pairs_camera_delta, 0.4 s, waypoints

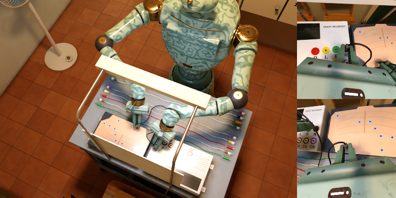R -60 133 1428, -6 92 39, -98 -12 14, 12. L 34 229 1357, -37 78 50, -75 -57 33, 12. Base. Camera 1429, -5 -42 -91

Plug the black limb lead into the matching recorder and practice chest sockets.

R: position x=+1 y=+5 z=+9 rotation rx=+0.0 ry=-0.1 rz=-0.1 grip=-12 | L: position x=+0 y=+4 z=+9 rotation rx=-0.1 ry=+0.0 rz=+0.0 grip=-12 | base forward=+0 left=+0 turn_left=+0.0
